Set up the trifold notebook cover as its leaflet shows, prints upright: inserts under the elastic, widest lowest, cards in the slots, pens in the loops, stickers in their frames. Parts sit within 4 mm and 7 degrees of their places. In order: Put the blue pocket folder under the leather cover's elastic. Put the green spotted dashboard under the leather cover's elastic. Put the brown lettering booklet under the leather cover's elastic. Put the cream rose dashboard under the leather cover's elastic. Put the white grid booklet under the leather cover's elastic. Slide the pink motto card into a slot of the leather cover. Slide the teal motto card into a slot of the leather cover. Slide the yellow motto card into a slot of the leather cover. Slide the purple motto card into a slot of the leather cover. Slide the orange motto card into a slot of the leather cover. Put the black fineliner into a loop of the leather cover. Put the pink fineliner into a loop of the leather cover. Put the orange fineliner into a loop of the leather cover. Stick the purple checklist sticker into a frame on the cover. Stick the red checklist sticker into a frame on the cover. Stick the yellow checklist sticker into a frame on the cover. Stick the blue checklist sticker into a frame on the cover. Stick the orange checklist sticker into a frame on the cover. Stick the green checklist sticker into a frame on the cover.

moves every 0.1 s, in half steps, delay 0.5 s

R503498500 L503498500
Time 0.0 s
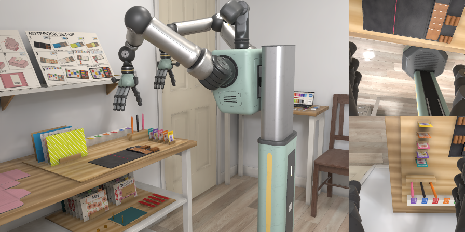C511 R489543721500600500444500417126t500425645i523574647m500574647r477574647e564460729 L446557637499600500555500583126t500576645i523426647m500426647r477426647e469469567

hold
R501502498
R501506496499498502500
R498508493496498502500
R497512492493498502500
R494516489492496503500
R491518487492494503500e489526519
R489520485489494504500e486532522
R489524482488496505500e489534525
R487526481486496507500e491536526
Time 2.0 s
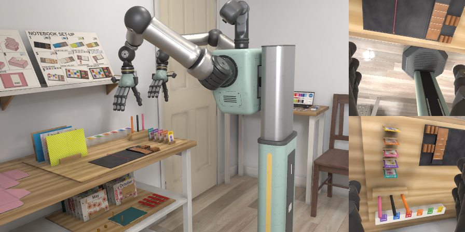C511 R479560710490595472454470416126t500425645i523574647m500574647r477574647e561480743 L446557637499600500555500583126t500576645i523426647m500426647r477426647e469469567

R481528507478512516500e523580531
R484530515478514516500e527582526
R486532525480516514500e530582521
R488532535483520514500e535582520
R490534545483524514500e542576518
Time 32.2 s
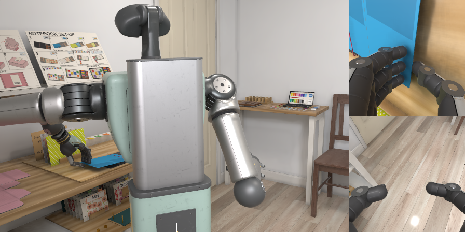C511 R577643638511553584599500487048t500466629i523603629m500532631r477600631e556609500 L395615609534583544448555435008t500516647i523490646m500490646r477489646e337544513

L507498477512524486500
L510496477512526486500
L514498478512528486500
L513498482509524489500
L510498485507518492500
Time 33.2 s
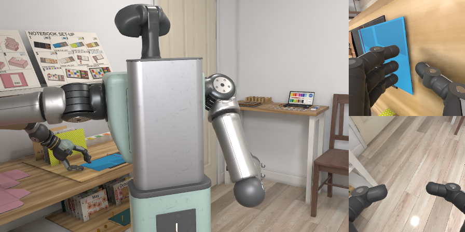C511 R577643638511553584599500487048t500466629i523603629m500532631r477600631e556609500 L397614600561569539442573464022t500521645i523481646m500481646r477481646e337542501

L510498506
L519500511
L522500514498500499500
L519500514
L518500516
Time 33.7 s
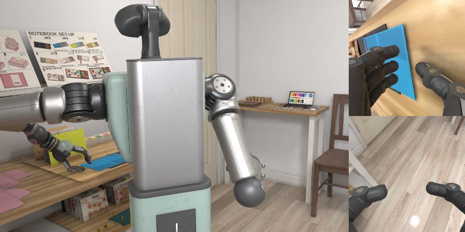C511 R577643638511553584599500487048t500466629i523603629m500532631r477600631e556609500 L398615599564567537442574467022t500521645i523481646m500481646r477481646e337543501

L518498516
L517494517
L517490517
L518492516
L520496517
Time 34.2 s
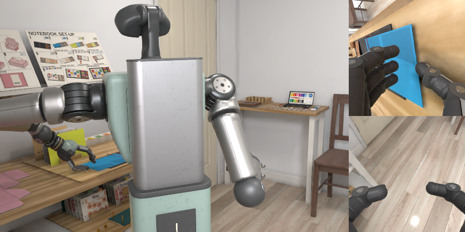C511 R577643638511553584599500487048t500466629i523603629m500532631r477600631e556609500 L402615603565567536442574467022t500521645i523481646m500481646r477481646e337544505

L518496519
L518498519
L518498519
L518498519
L515498513
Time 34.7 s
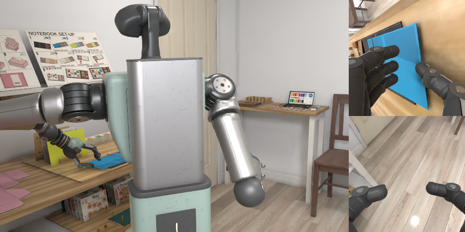C511 R577643638511553584599500487048t500466629i523603629m500532631r477600631e556609500 L407614608565567536442574467022t500521645i523481646m500481646r477481646e337547512

L512498508
L509498505
L508500507497500503500
L508500507489500509500
L508500507480500517500
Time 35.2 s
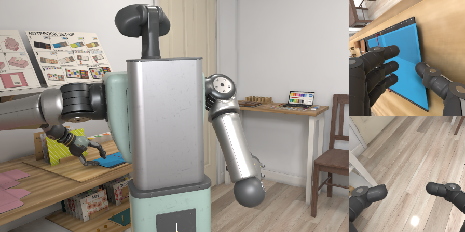C511 R577643638511553584599500487048t500466629i523603629m500532631r477600631e556609500 L412614613565567537442574467022t500521645i523481646m500481646r477481646e338549518

L508498507475500520500
L506498505476500519500e515484571
L497498497487500512500
L491498487
L487500481
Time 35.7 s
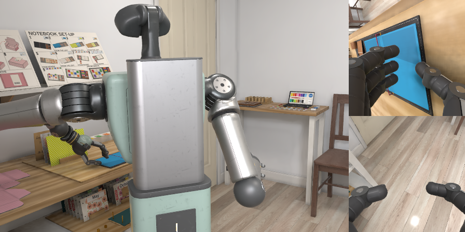C511 R577643638511553584599500487048t500466629i523603629m500532631r477600631e556609500 L413614615560573531438568461022t500521645i523481646m500481646r477481646e339550525

L489498485
L494498492
L497500495
hold
L500498497
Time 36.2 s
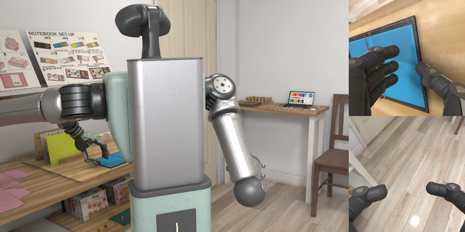C511 R577643638511553584599500487048t500466629i523603629m500532631r477600631e556609500 L412614614553581523432557454022t500521645i523481646m500481646r477481646e340547532

hold
hold
L491492492507502501500
L479486484516504503500
L469482478522504506500
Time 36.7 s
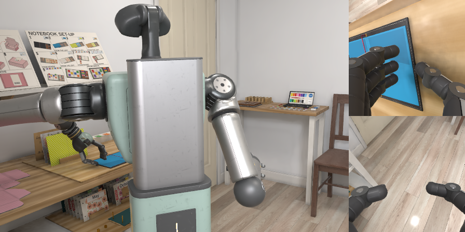C511 R577643638511553584599500487048t500466629i523603629m500532631r477600631e556609500 L411614613553581523432557454022t500521645i523481646m500481646r477481646e340547530

L461478477527506505500
L457474476531508503500
L451474474533508505500
L451472471534506506500
L451472471536506505500
L450474472536508505500
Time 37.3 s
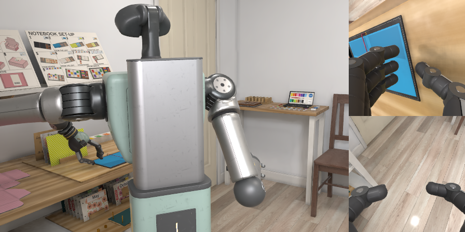C511 R577643638511553584599500487048t500466629i523603629m500532631r477600631e556609500 L405611610552580531429560463022t500521645i523481646m500481646r477481646e337544518

L451476474534508506500
L453476478534508506500
L453476481534508506500
L452480482534508506500
L454482486534508506500
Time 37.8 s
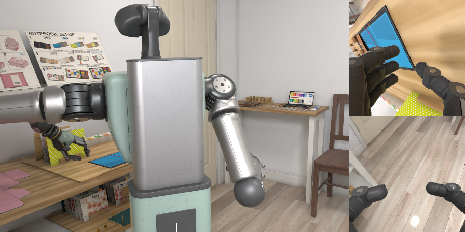C511 R577643638511553584599500487048t500466629i523603629m500532631r477600631e556609500 L392604603551569551424564489022t500521645i523481646m500481646r477481646e338537492

L454484489536506505500e513496469
L454484492536506505500
L454486498534508506500
L455492500534508506500
L456494505533506505500
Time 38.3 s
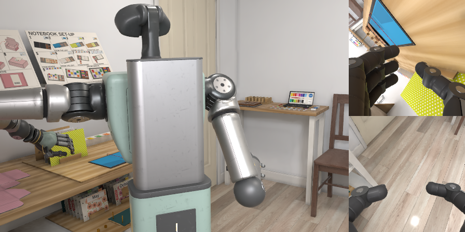C511 R577643638511553584599500487048t500466629i523603629m500532631r477600631e556609500 L378598598552553567420558515022t500521645i523481646m500481646r477481646e343530477

L457494507534506506500
L457494510534508506500
L457494510534508506500
L458494512534506506500
L461496511534506506500
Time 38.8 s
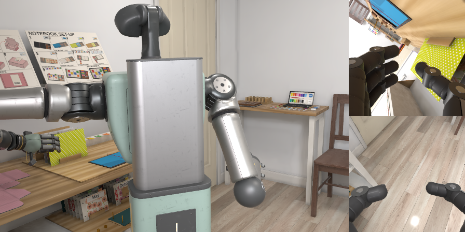C511 R577643638511553584599500487048t500466629i523603629m500532631r477600631e556609500 L365595597555532577419545538022t500521645i523481646m500481646r477481646e343531475

L468496509527506505500
L479496506520504504500
L487496502514502502500
L494498500507502501500
hold
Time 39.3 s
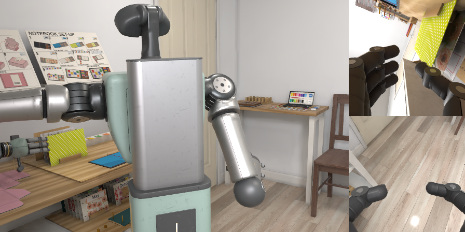C511 R577643638511553584599500487048t500466629i523603629m500532631r477600631e556609500 L353593600559510580421525555022t500521645i523481646m500481646r477481646e340538485

L500496500503500500500
hold
L503498500
hold
hold
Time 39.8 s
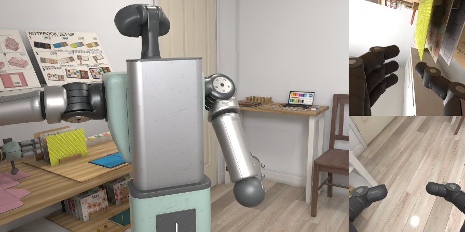C511 R577643638511553584599500487048t500466629i523603629m500532631r477600631e556609500 L348593601562501578422515561022t500521645i523481646m500481646r477481646e338542491

L503508521
L503518545498498499500
L507522556
L509518550
L513510540
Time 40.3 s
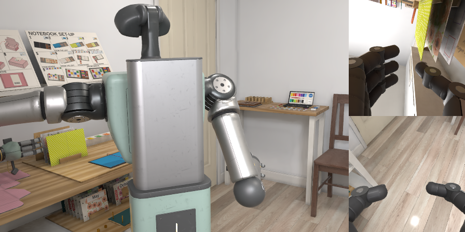C511 R577643638511553584599500487048t500466629i523603629m500532631r477600631e556609500 L348592602562500578422515561022t500521645i523481646m500481646r477481646e338542492

L516502527
L520498523
L520498520
L514498512
hold
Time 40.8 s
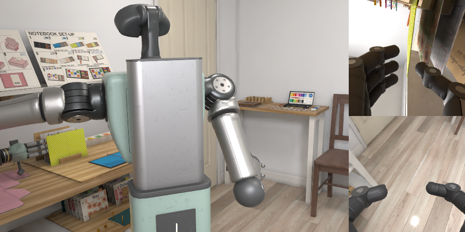C511 R577643638511553584599500487048t500466629i523603629m500532631r477600631e556609500 L349597614562500579422516561022t500521645i523481646m500481646r477481646e338548502

hold
Lt500498500i500501500m500501500r500501500
Lt500495500i500504500m500504500r500505500
Lt500495500
Lt500495500i500504500m500504500r500505500
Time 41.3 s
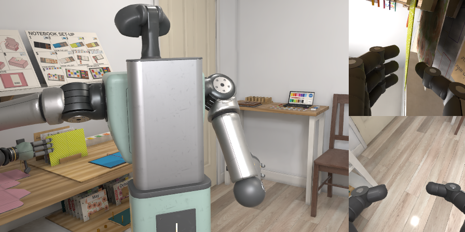C511 R577643638511553584599500487048t500466629i523603629m500532631r477600631e556609500 L353598619561500579422516561022t500521645i523481646m500481646r477481646e338549504

Lt500495500i500504500m500504500r500505500
Lt500495500i500504500m500504500r500505500
Lt500495500i500504500m500504500r500505500
Lt500495500i500505500m500504500r500505500
Lt500495500i500505500m500504500r500505500
Lt500495500i500505500m500505500r500505500
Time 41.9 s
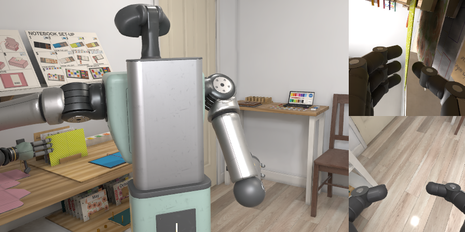C511 R577643638511553584599500487048t500466629i523603629m500532631r477600631e556609500 L353598619561500579422516561012t500515645i523486646m500485646r477487646e338549504

Lt500499500i500505500m500505500r500501500
Lm500505500
Lt500493497i500502499m500501499r500504498
Lt500487494i500504498m500503498r500507497
Lt500482491i500506496m500506496r500509496
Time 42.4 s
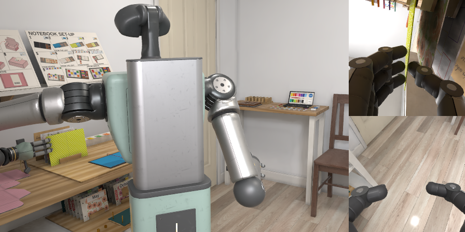C511 R577643638511553584599500487048t500466629i523603629m500532631r477600631e556609500 L353598619561500579422516561000t500509645i523492647m500491646r477493647e337549504

L500494500500502500500i500507496r500509496
L499476502500508500500m500507497r500510496
L499458502500514497500
L501452498498518490500
L510456495492518485500
L515464489487514478500
L519470484485510474500
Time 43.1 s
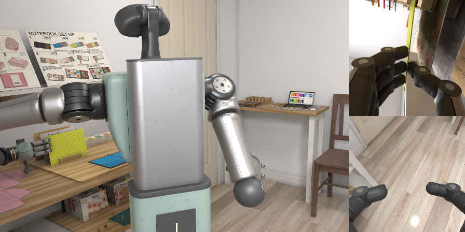C511 R577643638511553584599500487048t500466629i523603629m500532631r477600631e556609500 L352597619562500578423516562000t500507645i523494646m500493646r477493647e337548505

L525482480482508471500
L530490478480504472500
L532496478478502470500
L531500477477502469500
L531504477477500469500
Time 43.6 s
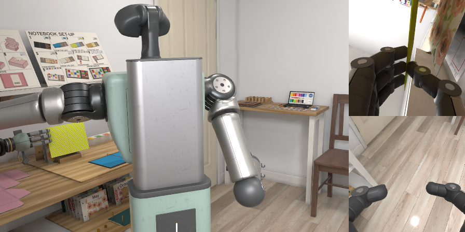C511 R577643638511553584599500487048t500466629i523603629m500532631r477600631e556609500 L354586617573495569435530570000t500507645i523493646m500493646r477494647e337548505

L532504478477500472500
L534506476475500473500
L534510476474498475500
L534514476474498475500
L535516478471498475500
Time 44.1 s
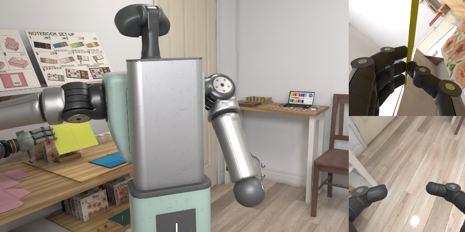C511 R577643638511553584599500487048t500466629i523603629m500532631r477600631e556609500 L362585612572489568450560562000t500507645i523493646m500493646r477494647e338548500

L535518478470498477500
L537522476470498479500
L538524477470496479500
L538524477470496479500
L538526477467496480500
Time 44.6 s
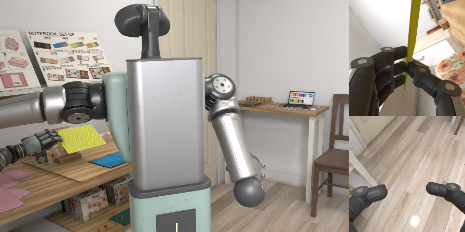C511 R577643638511553584599500487048t500466629i523603629m500532631r477600631e556609500 L370588606568488572468584544000t500507645i523493646m500493646r477494647e338545494

L534526479469496481500
L529520482475498486500
L522514487482498490500
L515508492488498492500
L510506495493500496500
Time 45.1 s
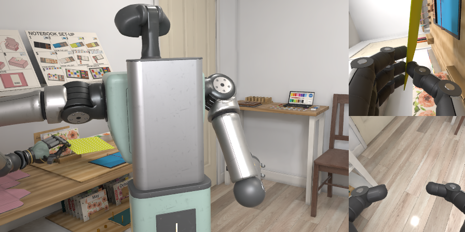C511 R577643638511553584599500487048t500466629i523603629m500532631r477600631e556609500 L380595600564496577486598517000t500507644i523493646m500493646r477494647e339541488

Lt500486493i500508497r500510495
hold
hold
L508508507495500503500
L514520515491498508500
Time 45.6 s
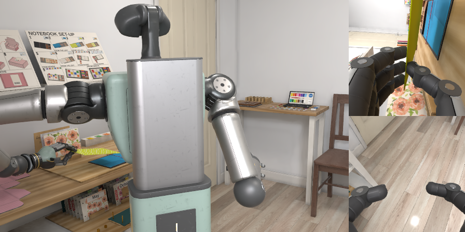C511 R577643638511553584599500487048t500466629i523603629m500532631r477600631e556609500 L386600597561504579498600497000t500507644i523493646m500493646r477494647e339540486

L514526517489498509500
L516524519489498509500
L519516521491500508500
L522508524493500505500
L522504524492500506500
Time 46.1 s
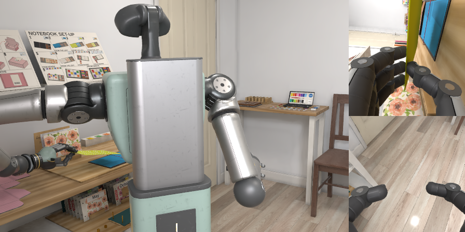C511 R577643638511553584599500487048t500466629i523603629m500532631r477600631e556609500 L386602598561507579496600494000t500507645i523493646m500493646r477494646e339540487

L519506521489500509500
L512510513483500514500
L506512502476500519500
L501512496473500522500
L501514496470500522500
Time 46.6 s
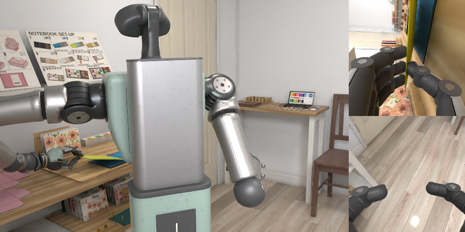C511 R577643638511553584599500487048t500466629i523603629m500532631r477600631e556609500 L391608604560518578490598486000t500507645i523493646m500493646r477494646e339542491

L501512498470500522500
L503512500472500520500
L504512501475500520500
L506510505476500519500t500483492r500509497
L511504512484500513500
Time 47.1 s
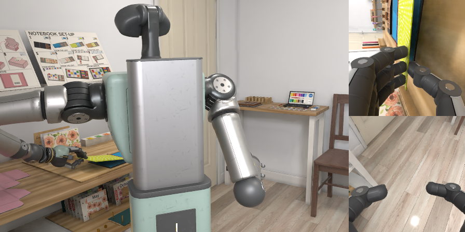C511 R577643638511553584599500487048t500466629i523603629m500532631r477600631e556609500 L392612606555541572475591467000t500508645i523493646m500493646r477494646e339540490

L514500515i500507497m500505498r500508497
L512500508
L506500502
hold
hold
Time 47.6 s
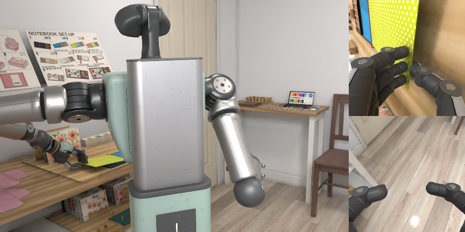C511 R577643638511553584599500487048t500466629i523603629m500532631r477600631e556609500 L393615607546565561460576448000t500511646i523494646m500494646r477494646e338541496

L503498500492502506500t500485493i500505498m500504499r500506498
L503496500484502513500t500495498i500502499m500501499r500502499
L503494500478500516500t500500499i500500499m500499500r500499500
L503494500478500516500t500500499i500499500
L503496503483500514500t500499499i500499500m500499500r500499500
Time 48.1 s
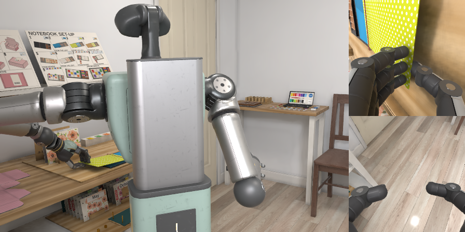C511 R577643638511553584599500487048t500466629i523603629m500532631r477600631e556609500 L394615608545566560460575447000t500511647i523493646m500494646r477494646e337542498

L504498501487500509500t500499499i500499500m500499500r500499500
L504496501488500508500t500501499i500497500m500497500r500497500
L503496500489500509500t500505498i500492500m500492500r500493500
L498496496497504503500t500508497i500490500m500489500r500488499
L494498489504508495500t500506498r500491500
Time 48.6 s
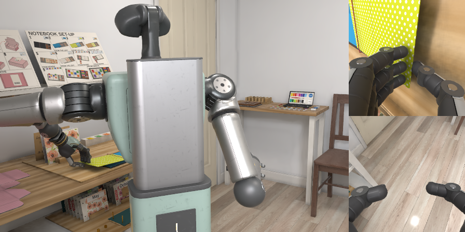C511 R577643638511553584599500487048t500466629i523603629m500532631r477600631e556609500 L395615609537579548452561437005t500515647i523492646m500492646r477492646e337544507

L493498483509512492500m500495500r500495500
L497496479512516489500t500501500
L504496477512522486500
L508498475513526485500t500499500
L512498476515528486500
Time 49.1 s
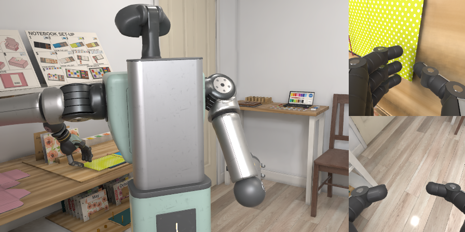C511 R577643638511553584599500487048t500466629i523603629m500532631r477600631e556609500 L394614608535583544448556435020t500520645i523483646m500482646r477482646e337544510

L512498476513530488500
L513498482509524489500
L512500486504516493500
L508498491504512495500
L505498494503508497500
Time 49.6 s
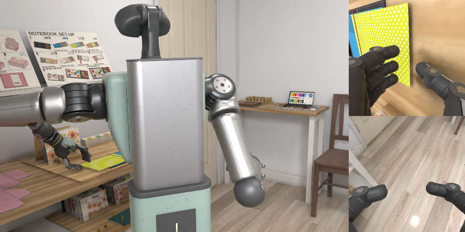C511 R577643638511553584599500487048t500466629i523603629m500532631r477600631e556609500 L395614602554573543444569454022t500521645i523481646m500481646r477481646e337542501

hold
hold
hold
L506500508
L513502516
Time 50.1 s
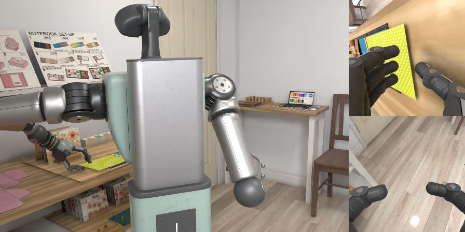C511 R577643638511553584599500487048t500466629i523603629m500532631r477600631e556609500 L398614599565567537442575467022t500521645i523481646m500481646r477481646e337542500

L516502522
L513502522
L514500520500500503500
L515498516
L517494517
L517490517500500500500e500500521
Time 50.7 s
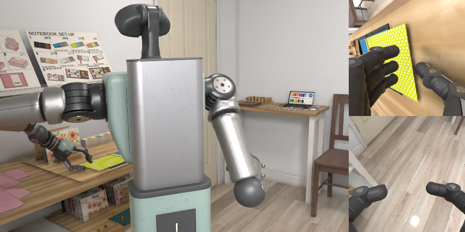C511 R577643638511553584599500487048t500466629i523603629m500532631r477600631e556609500 L399614601565566537442575467022t500521645i523481646m500481646r477481646e337544504

L518492519e500500524
L520496520
L521498521
L521498521
L521498521
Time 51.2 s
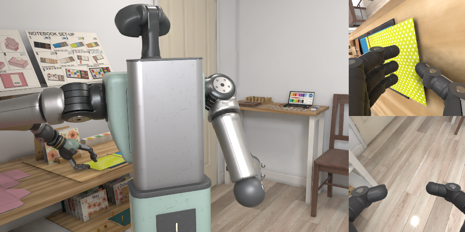C511 R577643638511553584599500487048t500466629i523603629m500532631r477600631e556609500 L403614607564567537442574467022t500521645i523481646m500481646r477481646e337546510

L520498520
L517498514
L511498509
L508498507
L508498507499500502500
